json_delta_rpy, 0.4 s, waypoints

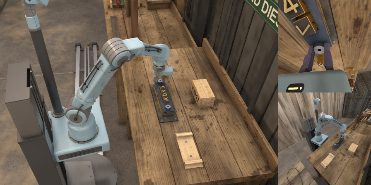R 515 93 71, 0 1 -100, -96 27 0, 25. Base. Camera 81 -1012 1084, 21 70 -68, 96 -28 0

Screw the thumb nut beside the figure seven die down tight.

{"arm": {"position": {"x": 8.0, "y": 7.7, "z": -0.1}, "rotation": {"roll": 0.0, "pitch": 0.1, "yaw": -51.4}, "grip": 0.00}}
